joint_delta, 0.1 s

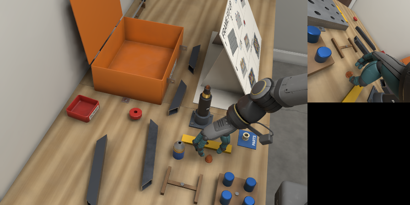R joints 4 -3 -32 139 57 34 -101, 368 -108 902, 0 0 -100, 95 32 0, 33, tips 13 17 104, 20 62 105, 6 63 105. Torso joints 507. Base. Camera 388 436 1608, 17 -68 -71, -96 -27 3

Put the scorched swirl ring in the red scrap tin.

R522403544472321523723501t500499500i500500500m500500500 B500500500
